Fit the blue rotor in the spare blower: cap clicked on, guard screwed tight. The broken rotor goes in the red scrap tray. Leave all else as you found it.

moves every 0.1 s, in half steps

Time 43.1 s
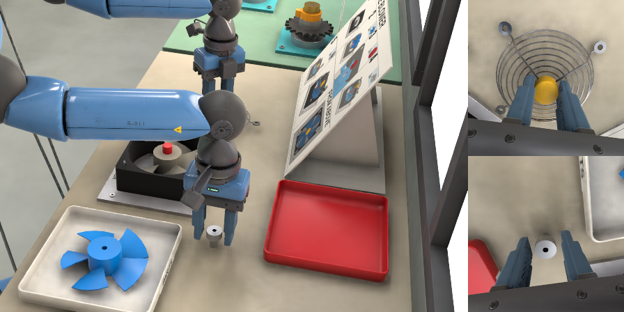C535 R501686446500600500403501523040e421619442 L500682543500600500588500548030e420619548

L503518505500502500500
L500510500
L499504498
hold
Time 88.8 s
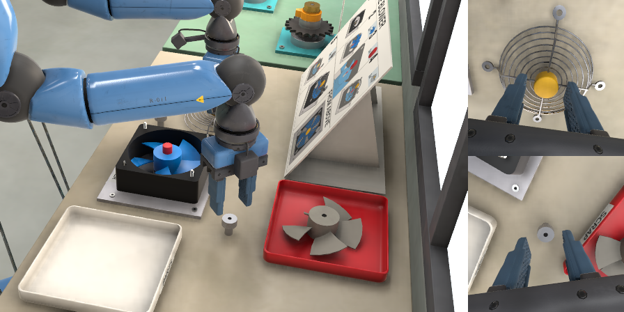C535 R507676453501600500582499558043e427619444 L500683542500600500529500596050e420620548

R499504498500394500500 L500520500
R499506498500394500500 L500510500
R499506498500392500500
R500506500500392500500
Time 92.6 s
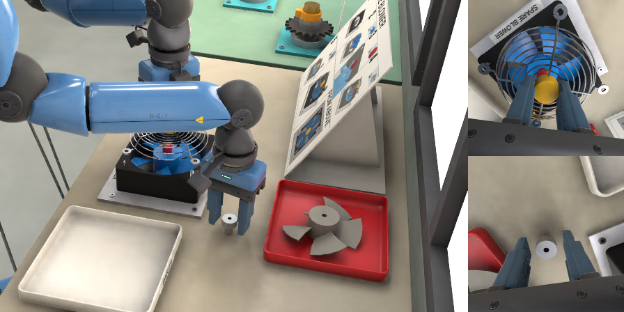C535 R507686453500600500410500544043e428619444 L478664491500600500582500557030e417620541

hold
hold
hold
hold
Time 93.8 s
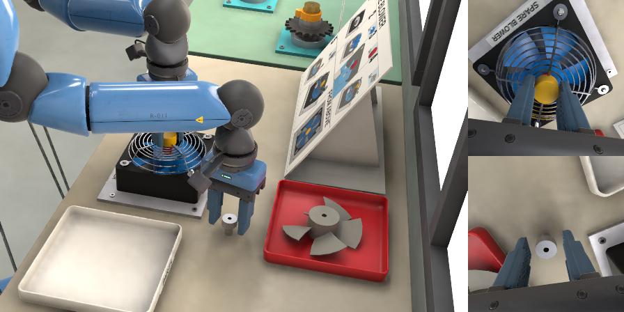C535 R507686453500600500410500544043e428619444 L478670491500600500583500556030e416620541

L500506500
L500502500500498500500
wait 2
R500500500 L498502501500500500516
hold
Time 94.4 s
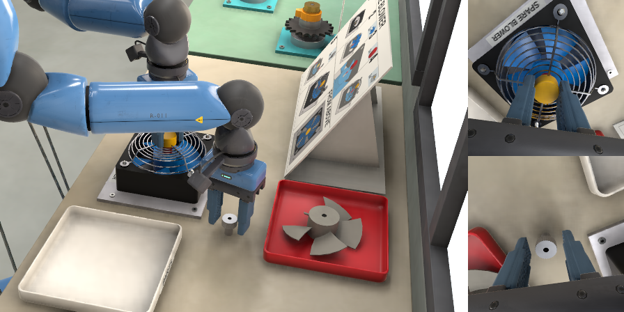C535 R507686453500600500410500544043e428619444 L478670491500600500583500556030e416620541

hold
hold
hold
hold
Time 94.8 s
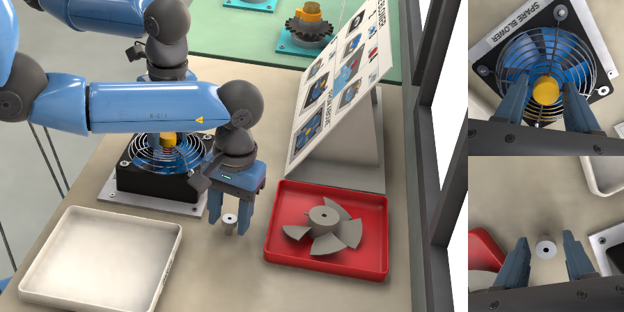C535 R507686453500600500410500544043e428619444 L477671491500600500583500556046e416620542

L500490500
L500470500
L498464517500480500500
L493472548500442500500
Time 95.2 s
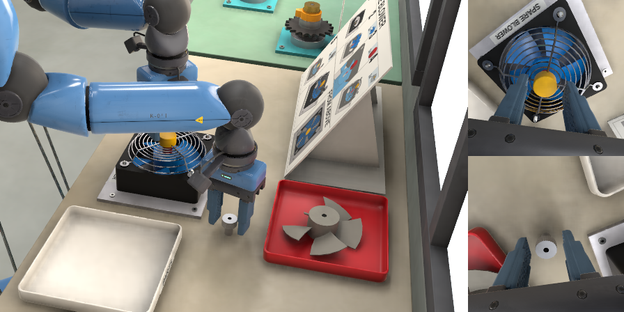C535 R507686453500600500410500544043e428619444 L477666492500600500579500562046e416620542

L488484579500418500500
L484494600500412500500
L482500608500412500500
L481502611500412500500
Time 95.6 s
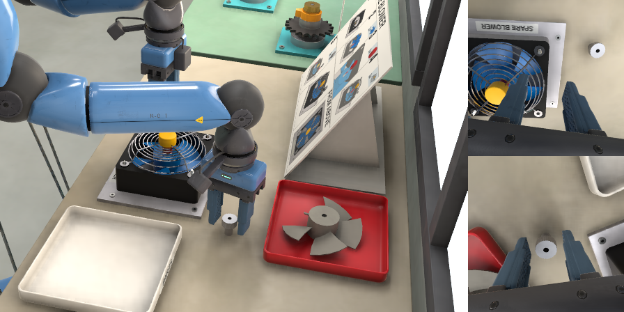C535 R507686453500600500410500544043e428619444 L475664510500600500532500595046e405621550

L483518602500412500500
L486544587503412501500
L491556561503412501500
L497552530502412499500
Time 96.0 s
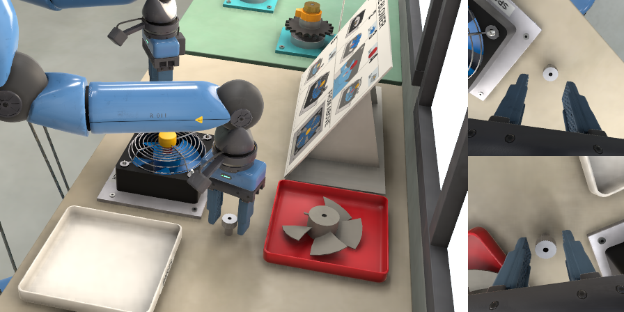C535 R507686453500600500410500544043e428619444 L471671532500600500457500590046e394620553

L499536510500432500500
L501516502500468500500
hold
L499500498
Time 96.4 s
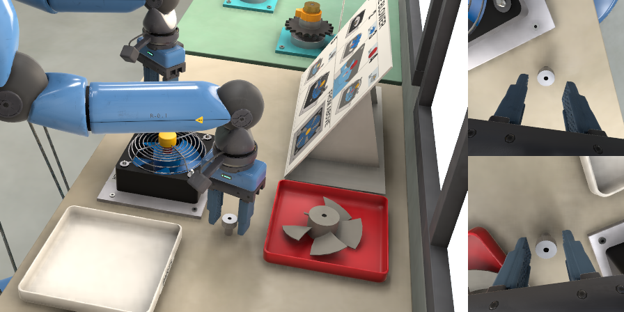C535 R507686453500600500410500544043e428619444 L471676533500600500431500572046e393620553

hold
L500506500
L500518500
L499530498
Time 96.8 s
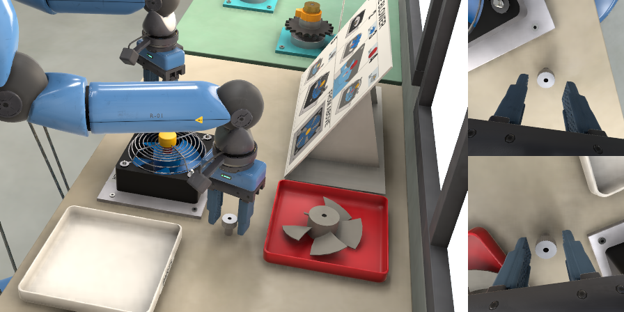C535 R507686453500600500410500544043e428619444 L471678533500600500431500573046e393620553

L501534497
L500530500
L500522500
L500514500
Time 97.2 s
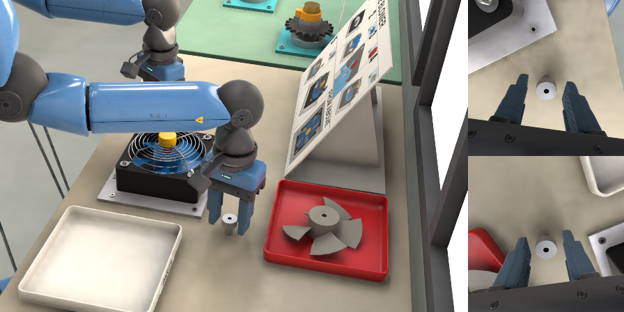C535 R507686453500600500410500544043e428619444 L471684533500600500431500573046e393620553

hold
hold
hold
R500500500500500500460 L500500500500500500460
R500500500500500500460 L500500500500500500460
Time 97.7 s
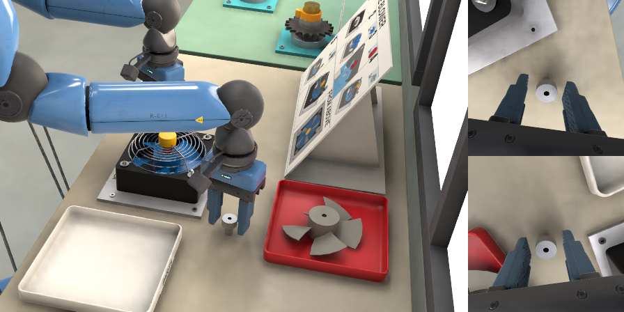C535 R507686453500600500410500544043e428619444 L471686533500600500431500573046e393620553

R500500500500500500460 L500498500500500500460
L500498500500500500460
R500498500500500500462 L498500501500500500470
hold
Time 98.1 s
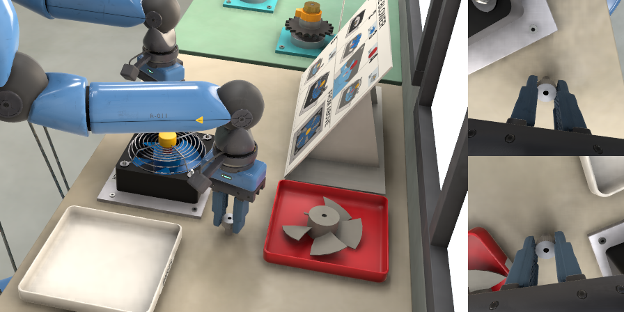C535 R507686453500600500410500544025e428619444 L471685533500600500431500573024e393620553

hold
L500500500
R500492500 L500492500
R500478500 L500478500
R498464501500474500500 L499458498500478500500
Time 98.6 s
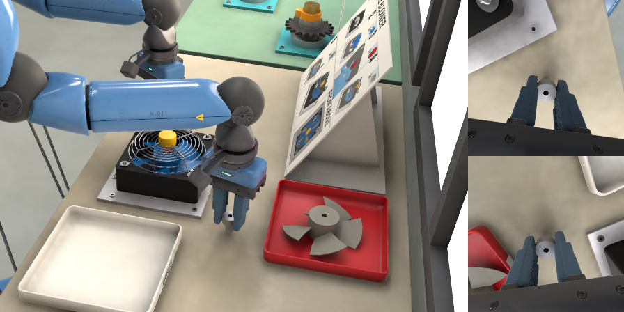C535 R507683453500600500410500544025e427619444 L471683533500600500431500573024e393620553

R497450502500428500500 L499438494500436500500
R492440509500402500500 L494430478500412500500
R485434518500398500500 L491430457500408500500
R476440530500400500500 L487442438500410500500
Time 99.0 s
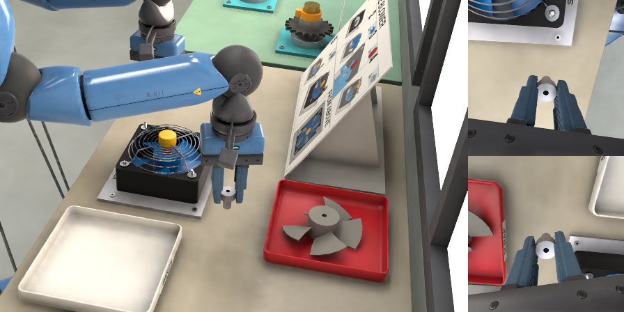C535 R505671455500600500402500480025e426619444 L470669528501600500403501522024e394620554

R465462543500404500500 L483468427498414501500
R457480550500406500500 L481490421498416501500
R453488555500400500500 L486498432498410501500
R453496555501394502500 L489500453498408501500
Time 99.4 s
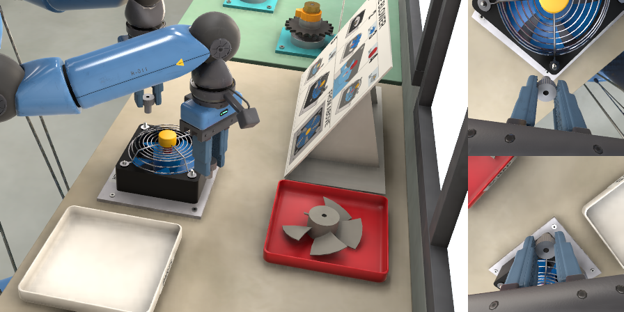C535 R496664466501600500443500418025e419620445 L466664512501600501410501456024e400621554

R465500543501390502500 L495500475498440501500
R477500527500396500500 L498502492500480500500
R490500515500432500500 L500502500500496500500
L500500500
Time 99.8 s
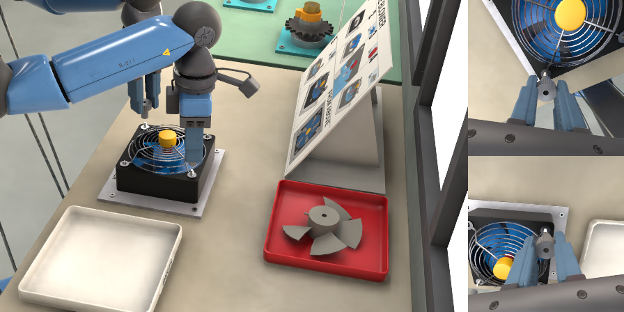C535 R490664473501600500511500401025e416621445 L465665509500600500425500434024e401621553

hold
hold
R499508498 L500510500
R499518498 L498520501
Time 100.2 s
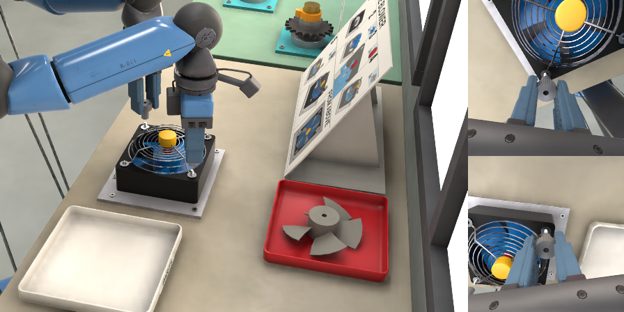C535 R490665473500600500512500401025e416621445 L466665508500600500425500434024e401621553

R500518500 L499518503
R500514500 L500514500
R500512500 L500512500
R502512499500508500500 L500510500500508500500
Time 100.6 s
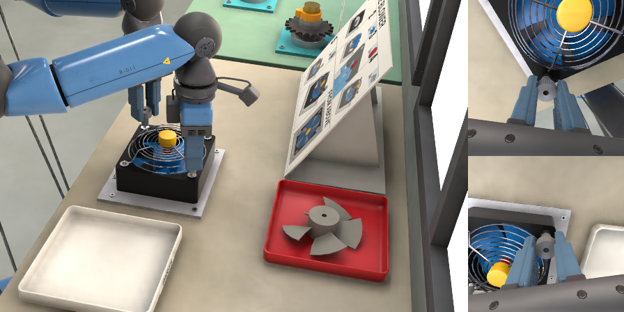C535 R490669473500600500512500401025e416621445 L465669509500600500425500434024e400621554

R502506499500548500500 L500506500500550500500
R501502497499592498500 L500504500500594500500
R502502499500612500500 L500504500500612500500
R502502499500616500500 L500504500500616500500
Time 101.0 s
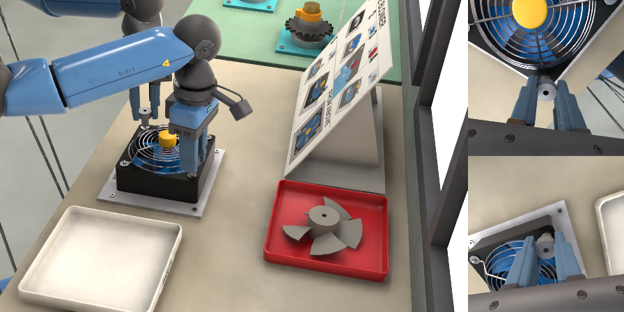C535 R490670473500600500454500411025e416621445 L465669509501600500401501487024e400621554

R502502499500616500500 L500504500500616500500
R502502499500616500500 L500504500500616500500
R502502499500614500500 L500504500500616500500
R502502499500614500500 L502504499500618500500
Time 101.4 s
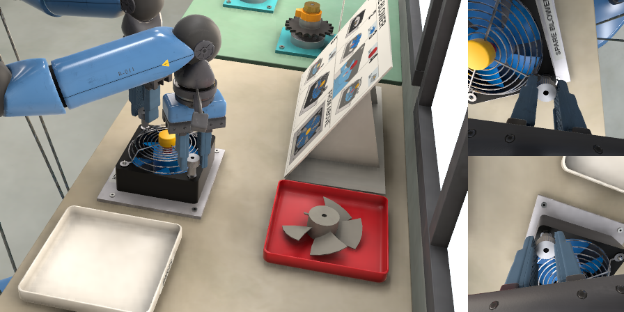C535 R490670473500600500402500480025e416621445 L465669509500600500427501569024e400621554

R502502499500616500500 L502504499500618500500
R503502501500616500500 L502504499502616499500
R503502501500616500500 L502504499502616499500
R503502501500616500500 L502504499500616500500
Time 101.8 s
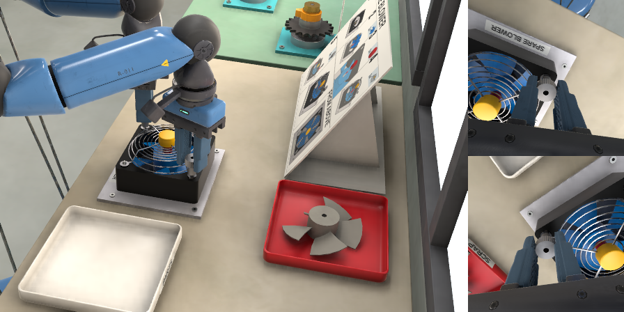C535 R490670473500600500416500555025e416621445 L465669509501600500497500600024e400621554

R504502500500616500500 L502504499501616502500
R503500498500614500500 L502504499502616499500
R503500498500614500500 L501504497500618500500
R503500498500616500500 L501504497500618500500
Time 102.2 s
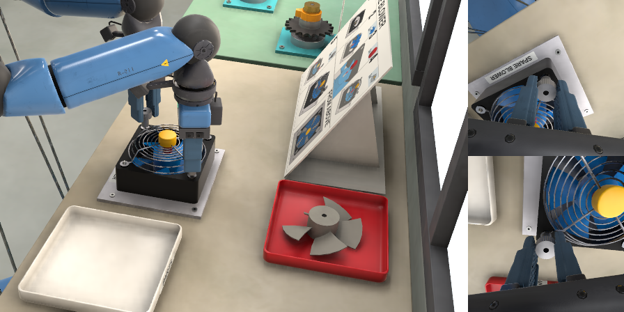C535 R490670473500600500501500600025e416621445 L465669509500600500583500556024e400621554

R503500498500616500500 L501504497502616499500
R503500498500616500500 L502504499502616499500
R503500498500616500500 L502504499500618500500
R502500496500616500500 L501504497500616500500
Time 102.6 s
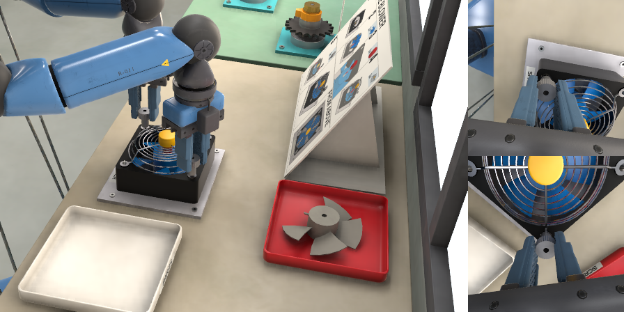C535 R490670473500600500579500562025e416621445 L465669509500600500596500470024e400621554

R502500496500616500500 L501504497502616499500
R502500496500614500500 L501504497500618500500
R502500496499614498500 L501502497500618500500
R501500495500616500500 L501502497500616500500
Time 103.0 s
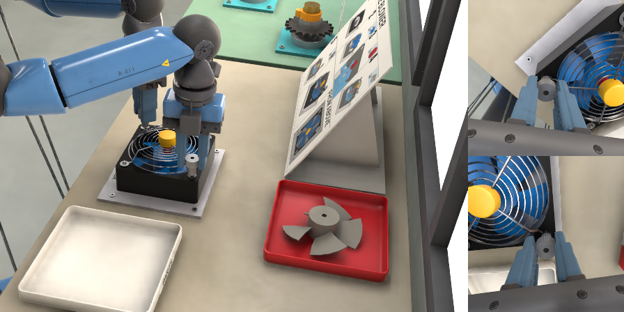C535 R490670473500600500598500478025e416621445 L466669509500600500537500407024e400621554

R500500496500616500500 L501502497500616500500
R500500496499608498500 L501502497500608500500
R500500496500566500500 L501502497500566500500
R500500496500522500500 L501502497500524500500
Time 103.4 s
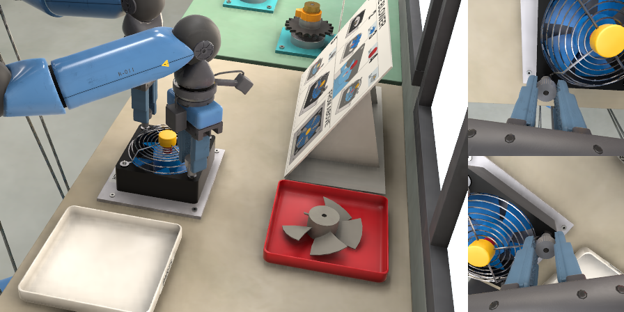C535 R490670473500600501558500418025e416621445 L466669509500600500466500406024e400621554

hold
hold
R500500496498500501510 L501502497500500500511
hold
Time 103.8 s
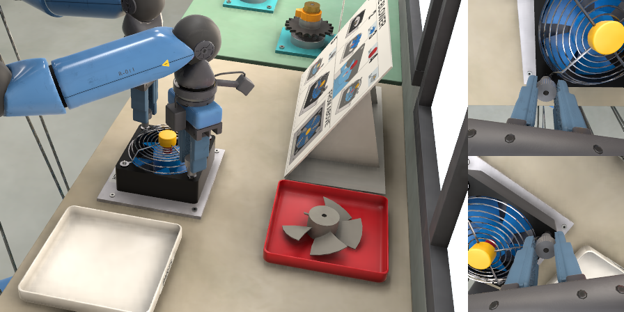C535 R490670473500600500556500417025e416621445 L466669509500600500464500407025e400621554

hold
R499500498500498500500
R500500500500490500500 L500500500500492500500
R498500501500450500500 L501500502500450500500
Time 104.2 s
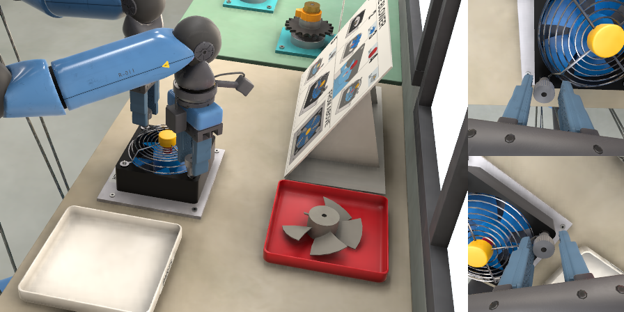C535 R490670472500600500563500422035e416621445 L466670508500600500472500404035e400621554

R498498501500406500500 L501500502500406500500
R500498500500388500500 L500498500500388500500
R500500500500386500500 L499498498500384500500
R500500500500384500500 L499500498500384500500
